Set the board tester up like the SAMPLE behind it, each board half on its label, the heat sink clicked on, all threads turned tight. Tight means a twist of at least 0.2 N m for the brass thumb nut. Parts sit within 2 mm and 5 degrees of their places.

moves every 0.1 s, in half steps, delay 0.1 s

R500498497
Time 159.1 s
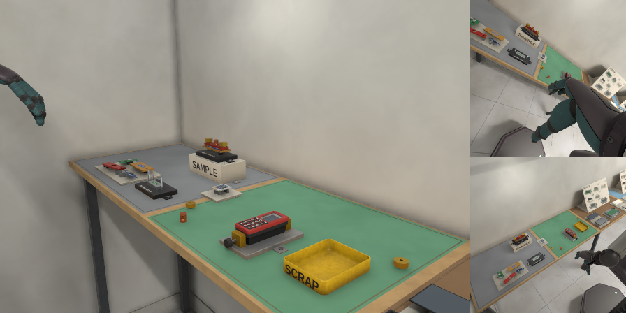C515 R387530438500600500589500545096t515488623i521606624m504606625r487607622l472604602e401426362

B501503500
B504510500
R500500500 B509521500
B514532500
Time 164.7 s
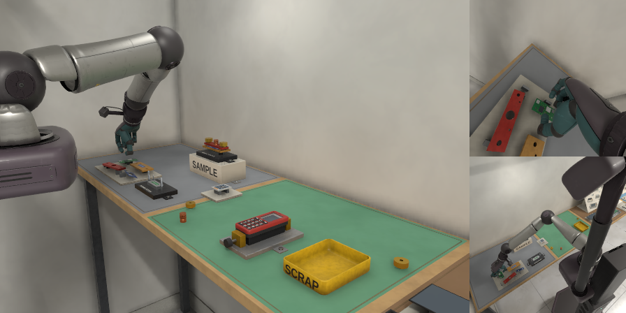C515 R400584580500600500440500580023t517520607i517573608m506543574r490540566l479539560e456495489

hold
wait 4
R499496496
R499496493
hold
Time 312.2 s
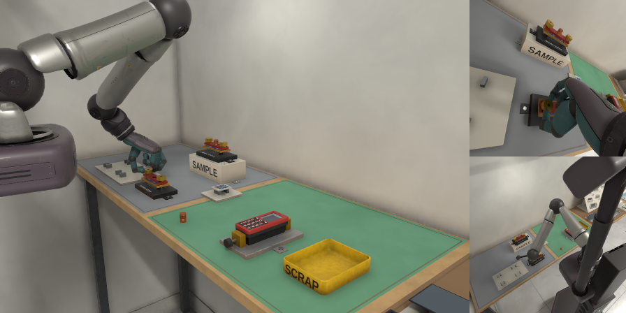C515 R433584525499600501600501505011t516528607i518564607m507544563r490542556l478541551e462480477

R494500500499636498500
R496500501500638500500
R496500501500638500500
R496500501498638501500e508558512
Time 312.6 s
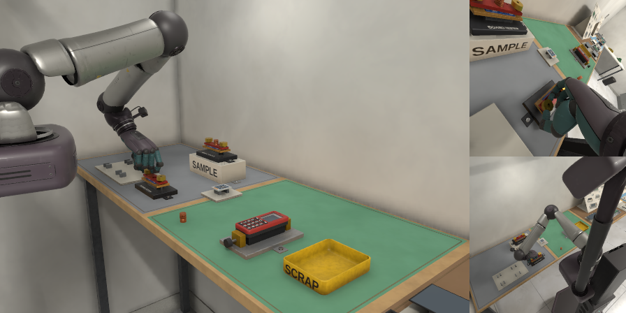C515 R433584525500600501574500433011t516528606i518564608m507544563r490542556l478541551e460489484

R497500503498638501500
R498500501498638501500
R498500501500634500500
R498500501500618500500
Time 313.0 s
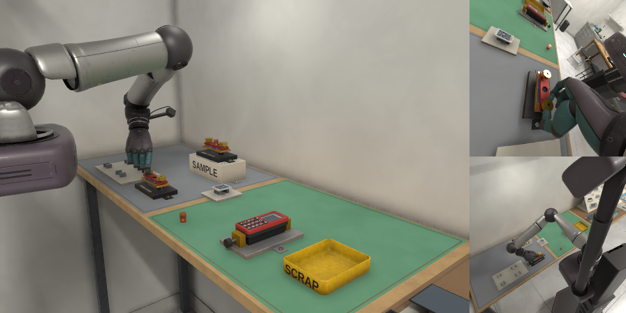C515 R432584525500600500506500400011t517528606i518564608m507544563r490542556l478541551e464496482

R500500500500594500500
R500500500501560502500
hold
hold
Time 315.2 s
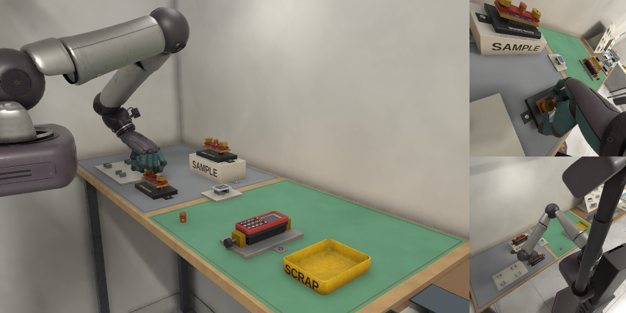C515 R433585525499600500599501488019t517523607i517570608m507544574r490540566l479539559e462483479

R502498499502358499500e530444424
R499496498500358500500
R499496498500358500500e537450396
R499496498500358500500
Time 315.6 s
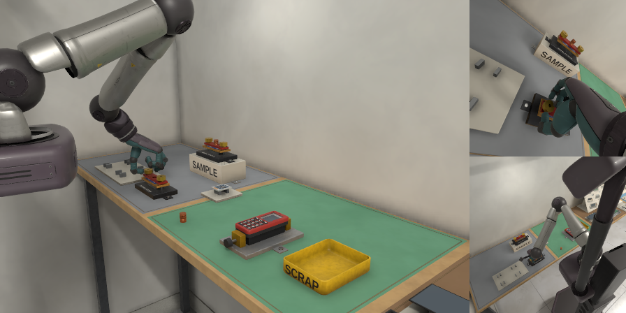C515 R434585525499600499577501564019t517523607i517570608m507544574r490540566l479539559e467474466

R499498498503358500500
R502498499503358500500e513458412
R502498499503358500500
R502496499501358502500
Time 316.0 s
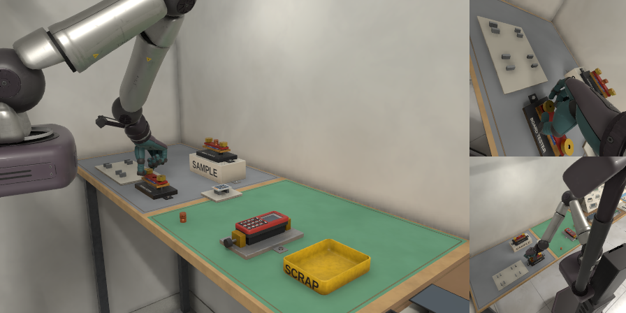C515 R433585526500600499507501600019t517523607i517570608m507544574r490540566l479539559e469466452

R502496499501360502500
R503496500501360502500
R503498500501360502500e485510553
R503498500498358501500
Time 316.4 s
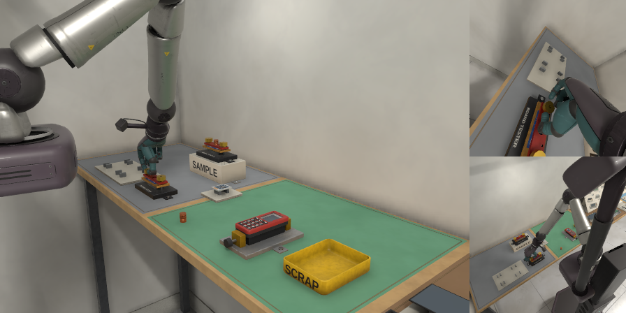C515 R433584526500600500432500574019t517523607i517570608m507544574r490540566l479539559e466463455

R500498500498358501500
R500496500498362501500
R502496499498382501500
R500498500500406500500
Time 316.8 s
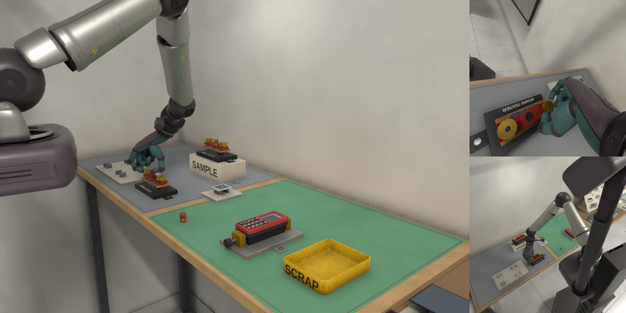C515 R433584526500600500400500504019t517523607i517570608m507544574r490540566l479539559e464469467

R500498500500442500500
hold
hold
hold
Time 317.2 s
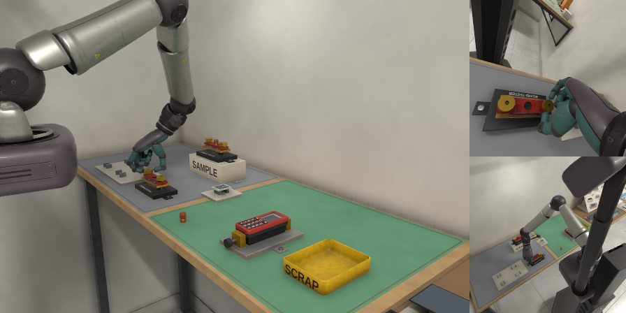C515 R433584526500600500402500479019t517523607i517570608m507544574r490540566l479539559e462472472

hold
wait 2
Rt500505500i500495500
R499498498499502498500
R499498498499504498500i501495500
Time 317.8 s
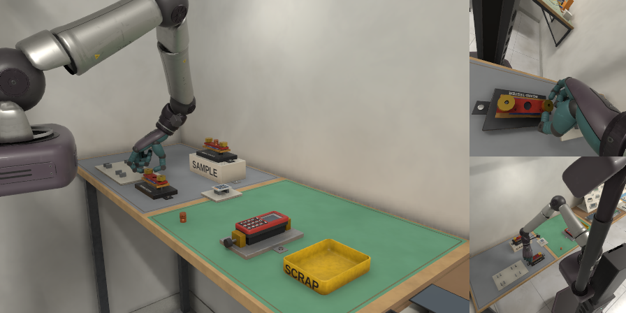C515 R433584526500600500402500479014t517526607i517567608m507544574r490540566l479539559e462472472

R499498498500508500500t500498499i501495500
R499498498502516499500i500499500
R499498498502526499500t500502498i500497498r500500499
R502498499500548500500t500506498i501495497m500500497r500500497l500500498
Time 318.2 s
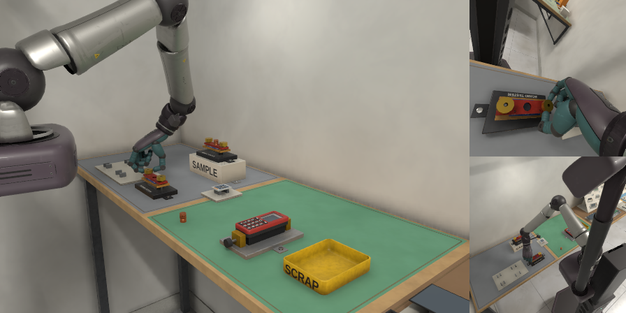C515 R433584526501600500401501487013t517526606i518564608m507544574r490540566l479539559e462471471

R502500499500572500500t500504499i501496498
R500498497501600502500t501504499i501495498m500500497r500500497l501500497
R500498497500620500500t501504499m500500497r500500497
R502498496500630500500m500500497l501501497
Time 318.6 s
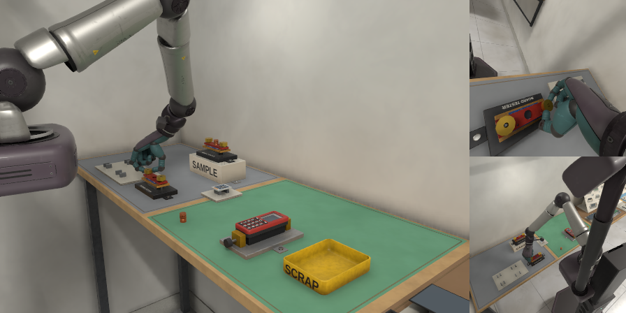C515 R433584526500600500407501536011t517528606i518564607m507544570r491540562l479539556e465466462

R500498494500636500500t501505498i501493498m500500497r500500497
R500500494502636499500t501506497i501493497m500500497l500500498
R499500496502638499500t501507497i501492497m500500497r499500497l500500498
R498500494500636500500m500500497l500500498e526524469
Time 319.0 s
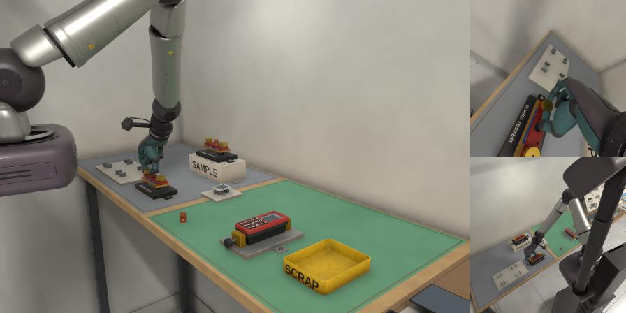C515 R434584526500600499458501591011t517528607i518563608m507544566r491540559l479540553e466462453

R498500494500636500500m500500497r500501498l500501498
R498500494500636500500t501508496m500501498
R496500495500636500500
R496500495499636498500r499501499l500501499e491550587
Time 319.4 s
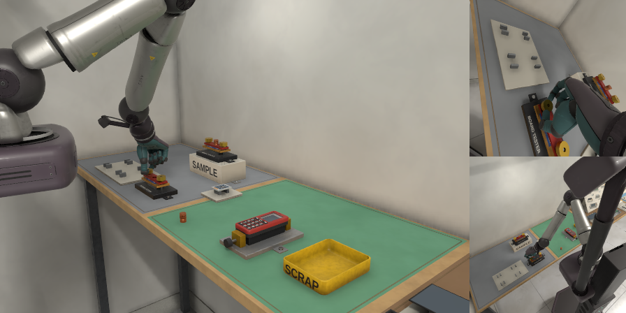C515 R434584525499600500534501594011t517528607i518563608m507544563r491541557l479541552e470469454

R495500497499636498500
R495500497499636498500
R493500498499638498500r500502499e467556603
R493500498499638498500
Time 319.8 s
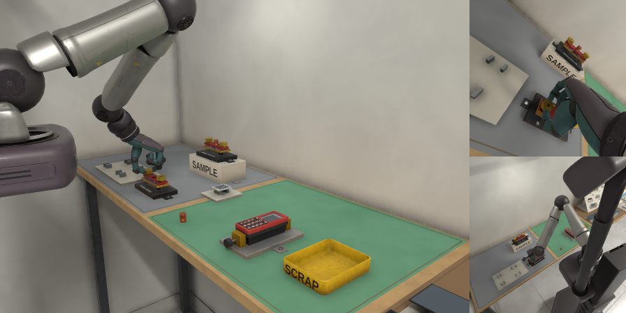C515 R434584525499600500590501543011t517528607i518563608m507545563r490542556l478541551e466477470

R493500498499638498500
R494502500499636498500e476562563
R494502500500636500500
R493502501500636500500
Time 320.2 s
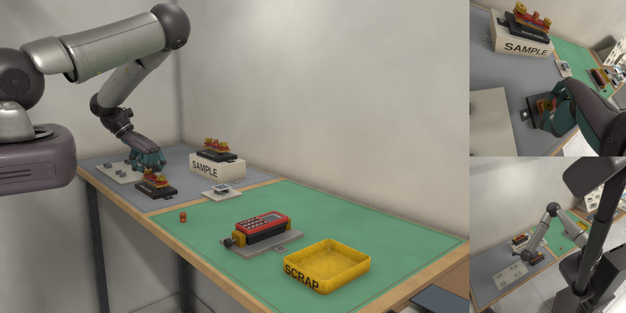C515 R433584525500600501594500467011t517528607i518564608m507545563r490543556l478541551e462486481

R496502501500638500500
R496502501498638501500e493526517
R497502503500638503500
R497502503501638502500
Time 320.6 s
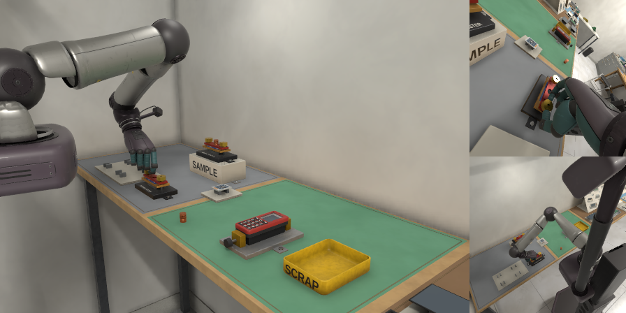C515 R433584525500600500544500410011t517528607i518564608m507545563r490543556l478541551e461492484

R497502503500634500500
R498500501500618500500
R498500501500594500500
R498500501501562502500
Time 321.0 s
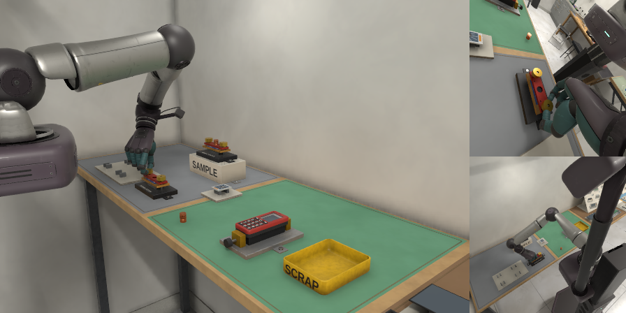C515 R433584525501600500477500403011t516528607i518564608m507545563r490543556l478541551e465495480

hold
hold
hold
hold
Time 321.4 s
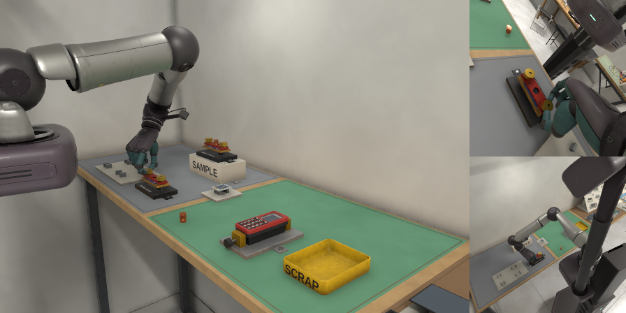C515 R432584525500600500464500407011t516528607i518564608m507545563r490543556l478541551e467496478

Rt503505497i501493497
Rt501502499i500498499
Rt500499500i500501500
Rt499496500i500503500
Rt499494501i500505500
Rt500492501i499507499m500499505r500498504l500500503
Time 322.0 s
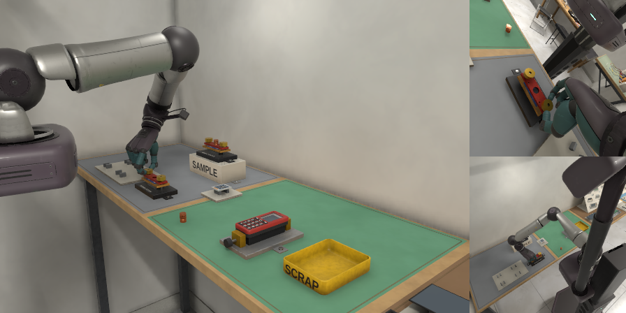C515 R432584526500600500464500407016t515525607i518567608m507545563r490543556l478541551e467496478

Rt501497500m500498507r500499504l500499503
Ri499502500m500499507r500498507l501498506
R500496497m500500506l500499503
R499484496r500500504l500500503
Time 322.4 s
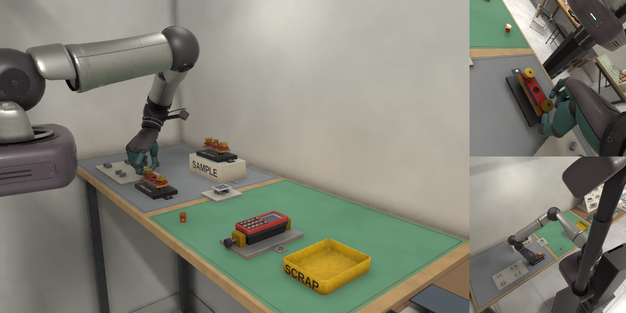C515 R432584526500600500464500407021t516522607i517572608m507543571r490540563l479540556e467496478

R502470490500498500500m500501503r500500502l500500502
R514460467500492500500r500500502
R531458438500480500500l500500501
R550468401502452499500r500500501l500500501
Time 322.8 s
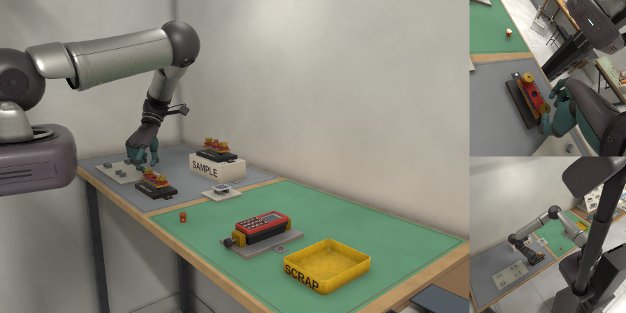C515 R434579522500600500468500405021t516522607i517572608m507544574r490540565l478540558e468491474

R563482377500422500500r500500501e531450423
R569492363500398500500e529448414
R571496362499382498500e525444407
R568498365499376498500l501499501
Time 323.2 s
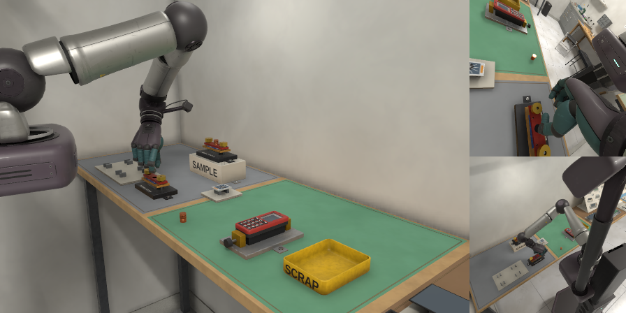C515 R446577501500600501517501402021t516522607i517572608m507544574r490540566l478540559e474482460

R566498366499372498500
R569498363499374498500
R571500359499378498500e493424342
R567504363499396498500e484432334
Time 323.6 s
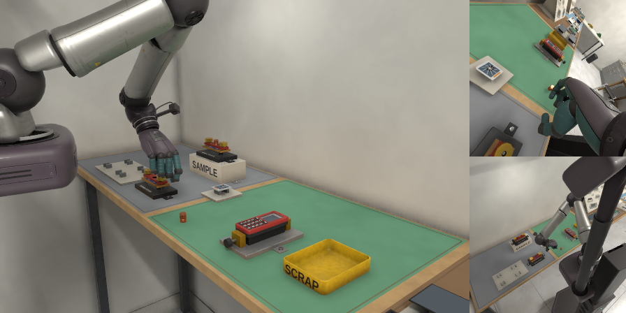C515 R458577479500600501578501437021t516522607i517572608m507544574r490540566l479539560e475470439

R557512377499418498500e477450348
R538526409499448498500e488480397
R521536445e504510446
R509534474500490500500
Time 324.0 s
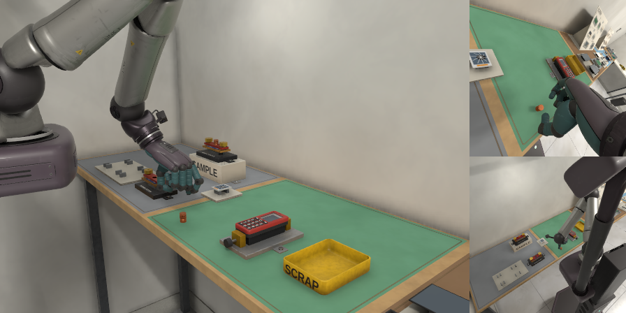C515 R466581463499600500595501470021t516522607i517572608m507544574r490540566l479539560e473465419

R504524489
R502512496
R499506498
hold
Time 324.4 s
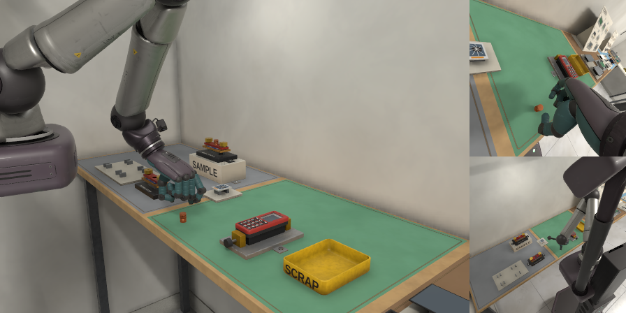C515 R467584462499600500596501471021t516522607i517572608m507544574r490540566l479539560e475468419

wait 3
R499498498
R499504498t500502499i500498499
R502516499499500498500t501505499i501495499m500500498r500500498l500501498
R503530500t500502499i500498499m499500500r500500499l500500499
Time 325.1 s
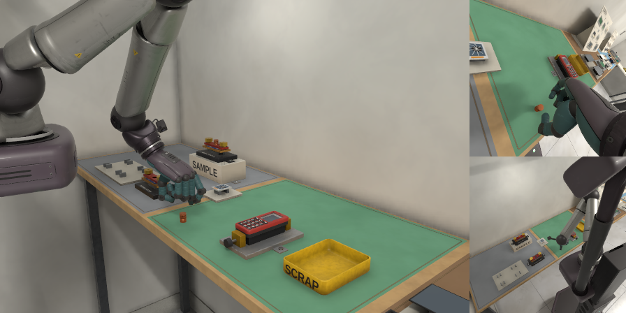C515 R467585462499600500596501471019t516523606i517571607m507544574r490540566l479539560e475469419

R503542500t501504499i501496499m500499499r500500498l500500499
R502542499t500499500i500499500m500500501r500500501l500500501
R500532497t501503499i501496499m500500498r500500499l500500499
R499518498t500499501i499502501m500500501r500500501l500500501
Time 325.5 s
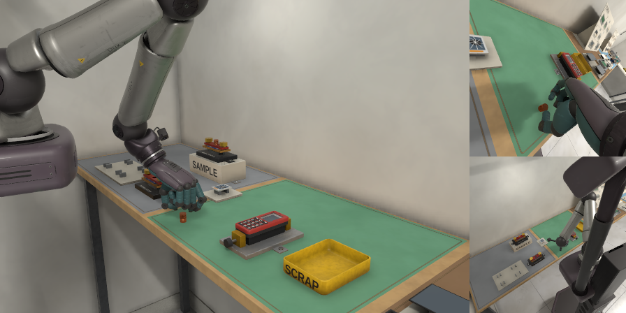C515 R468591462500600500596500471014t517526606i517567607m506544573r490540565l479539559e479475422

Rt500499501
hold
hold
hold
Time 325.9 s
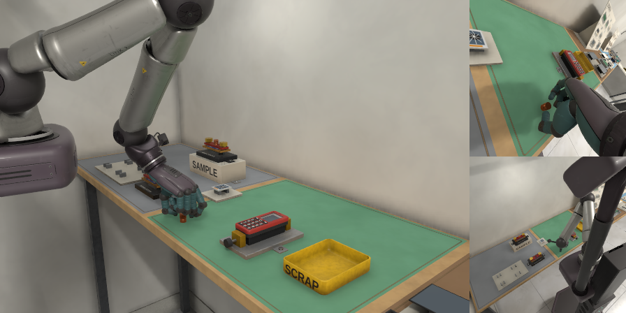C515 R468593462500600500596500471016t517525606i517569608m506543574r490540566l478539560e479476423

hold
hold
R498500501
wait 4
Rt501505500i501495500
hold
Ri500495500
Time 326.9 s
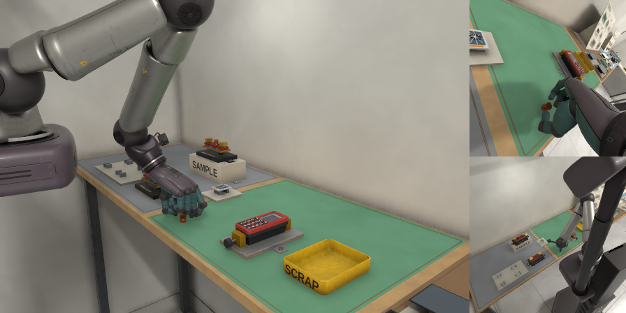C515 R468593462500600500596500471012t517528606i517566608m506543574r490540566l478539560e479476423

Rt500502500i500495500
Ri501495500
Rt500502500i501495500
Rt500503500i501495500
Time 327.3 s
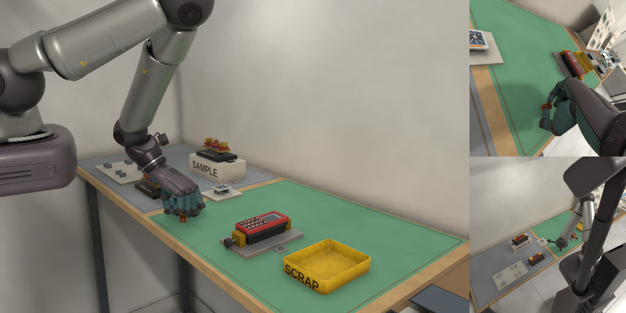C515 R468593462500600500596500471006t518531607i518560608m506543574r490540566l478539560e479476423

Rt500499500i500499500
Rt500503498i500497498m500500499r500500499l500500499
Rt501507496i501494496m500500497r500500497l501500497
Rt501509495i501492495
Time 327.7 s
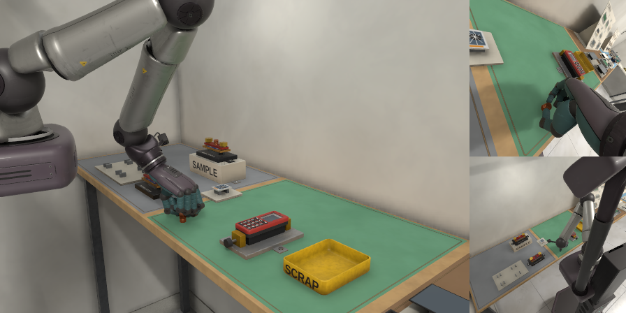C515 R468593462500600500596500471005t517531607i518559608m506543574r490540566l478539559e479476423

Rt501507496m500500497r500500497l501501497
Rt500509496i502490495m500500497r500500497l501501498
Rt500506498i502492497m500500497l500500498
Rt499503499i501495498m500500497r500500497l500500498
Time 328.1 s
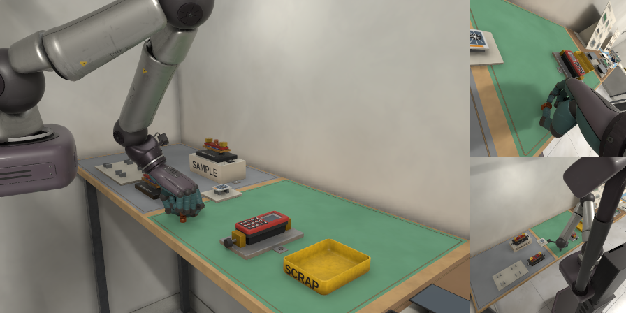C515 R468593462500600500596500471004t518533606i518559608m507544569r490540561l479540555e479476423

Rm500500497l500500498
Rt500503498m500500497r500501497l500501498
Rm500500497
R499498498t500505497i501493496m500501498l500501499
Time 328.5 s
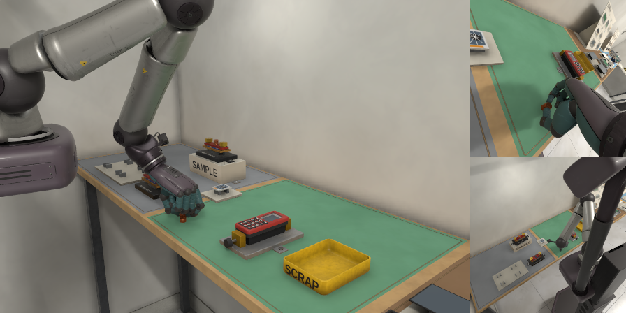C515 R468593462500600500596500471004t518533606i518559608m507544566r490541558l479540553e479476423

R499484498t501511494i503488493m500501500r499501500e495490491
R499466498t502517490i504482488m500501500e486472483
R497438503500498500500t502518489i503481487m500500499r499501499e470442478
R492418512500494500500t502519489i501480487r500501499l500501499e456420480
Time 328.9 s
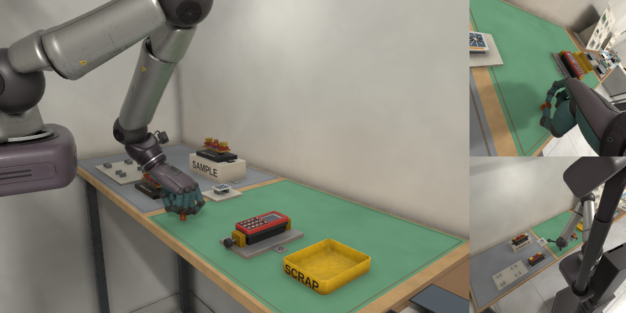C515 R468590462500600500596500471004t518533606i520559608m507545565r490542558l478541552e477472421

R477416541500488500500t502517490i503482488r500501498e458424507
R461428574500480500500t502516491i504483489m500501499e470448542
R447454604500474500500r500501499e490482577
R440476618500470500500e501508599
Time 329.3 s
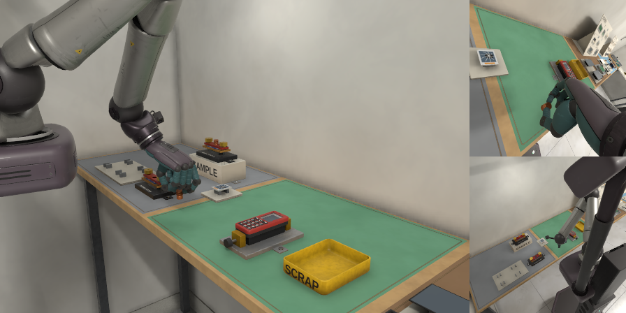C515 R464577470500600500598500479004t518533607i518559609m507545563r490543556l478542551e472462425

R437492626500468500500e505524612
R436498627500468500500e502530615
R436500627500468500500e495530613
R436498624502470499500e489532610
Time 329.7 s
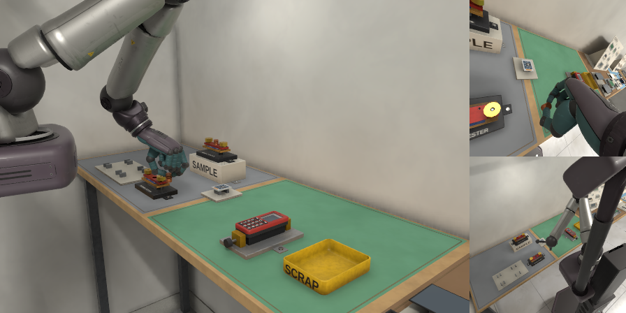C515 R454575490500600499600500496004t518533607i518559609m507545563r490543556l478542551e472466444

R437500620503474500500
R441502612501478502500
R452508592501486502500
R465512567
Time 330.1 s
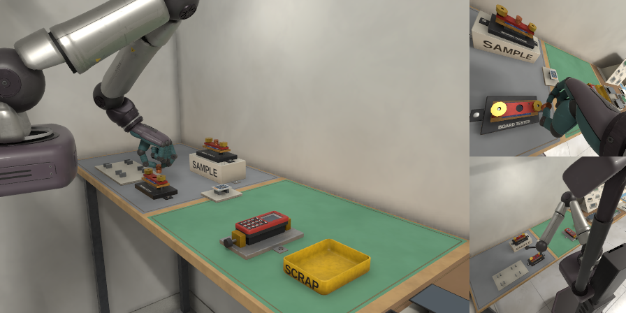C515 R443576510500600500599500511004t518533607i518559609m507545563r490543556l478542551e469471461

R479514537
R490512516
hold
hold
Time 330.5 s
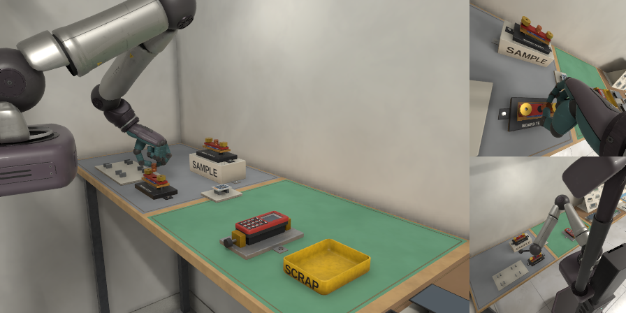C515 R440578517500600500599500513004t518533607i518559609m507545563r490543556l478542551e467474466

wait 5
R499498496
hold
hold
hold
R502500496
R502504496
R503508495
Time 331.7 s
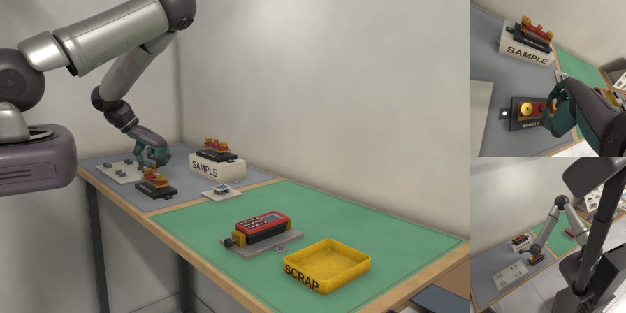C515 R440578517500600500599500513004t518533607i518559609m507545563r490543556l478542551e467474466

R502512496
R500512497t501516491i504482488
R499512498
R499510498
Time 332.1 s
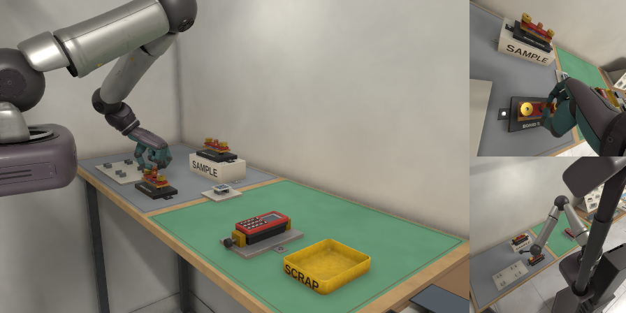C515 R440580517500600500599500513004t518533607i518559609m507545563r490543556l478542551e467475467

R500508497
R500506497
R500506497
R499506498
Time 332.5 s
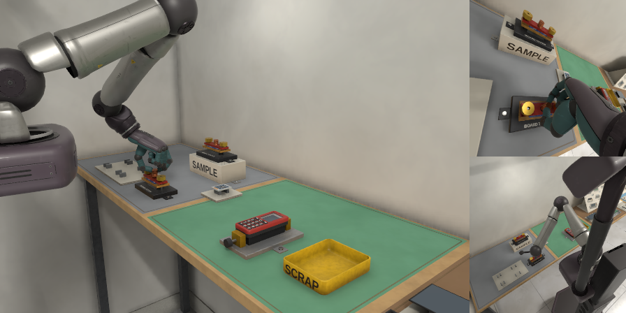C515 R440582517500600500599500513004t518533607i518559609m507545563r490543556l478542551e468476467

R499506498e504512502
R499506498
R500508497
R500506497t501518490i504481486
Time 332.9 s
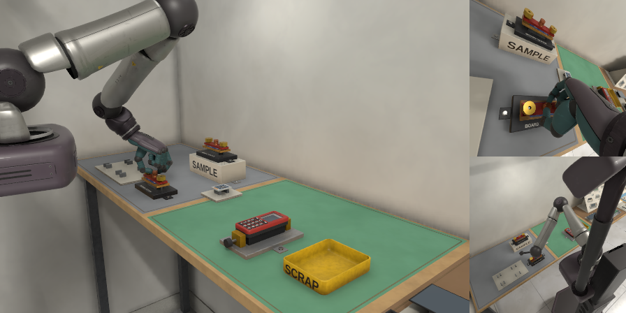C515 R440583517500600500599500513004t518533607i518559609m507545563r490543556l478542551e468478468

Rt501516492i504482488
Rt501519489i504480485
R500498497t502524486i505477482
Rt503526483i506475479
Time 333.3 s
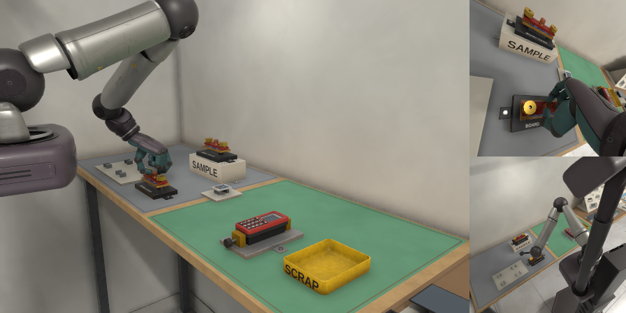C515 R440583517500600500599500513004t517533607i519559608m507545563r490543556l478542551e468478468

hold
hold
hold
hold
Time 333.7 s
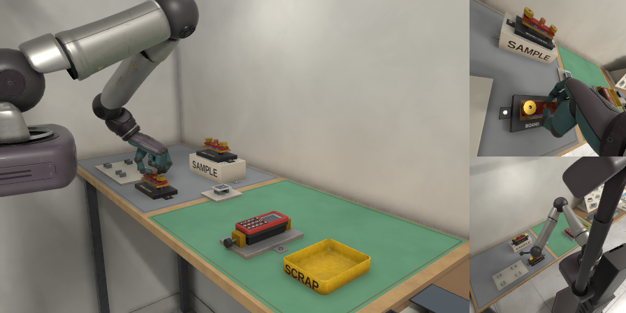C515 R440583517500600500599500513004t517533607i518558608m507545563r490543556l478542551e468478468

Rt503525484i506476481
R500502497t502521487i505479484m500500498r500501498l500500499
R500506497t501517491i504482488
R500510497t502519489i505481486m500500499r500500499
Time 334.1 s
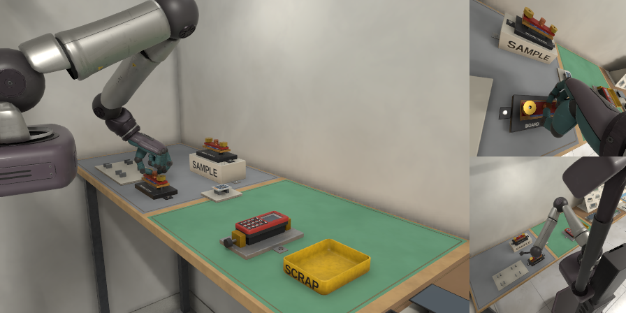C515 R440583517500600500599500513004t517533607i518558608m507546562r490543555l478542551e468478468

R500514497t502522486i505478483m500500501r500500501
R500516497t503525484i506476481
R500520497t504528481i507473477
R500522497t505531477i507471476l501500501
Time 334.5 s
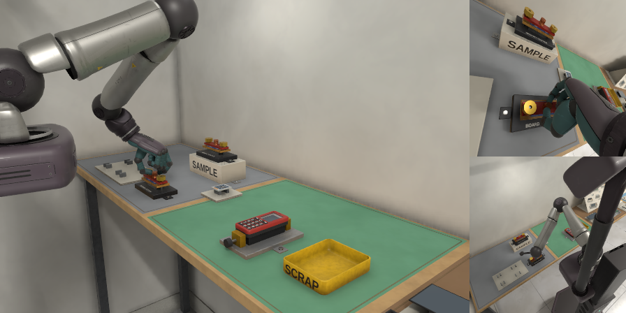C515 R440584517500600500599500513004t517533606i518559608m507545562r490544555l478542550e468478468

R500526497t505532475i508470474
R502528499t505532477
R503532497
Rt505530478i508468477
